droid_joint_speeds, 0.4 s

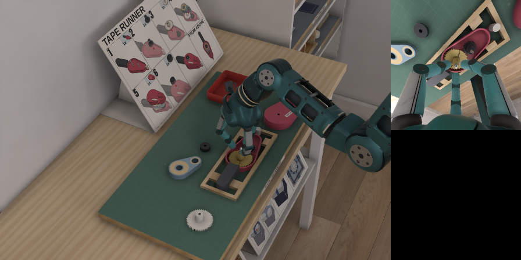R joints 1 10 96 21 -72 147, 497 32 80, 0 0 -100, -85 -53 0, 24, tips 0 -21 152, 17 10 153, -17 10 153. Torso joints 766. Camera -172 821 1098, 53 -50 -68, -71 -70 -3

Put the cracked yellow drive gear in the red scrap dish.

[0.00, -0.02, -0.20, 0.03, 0.21, -0.09, 0.93, 0.000, 0.017, -0.001, -0.015, -0.011, -0.001, 0.015, -0.010, -0.001, 0.000]
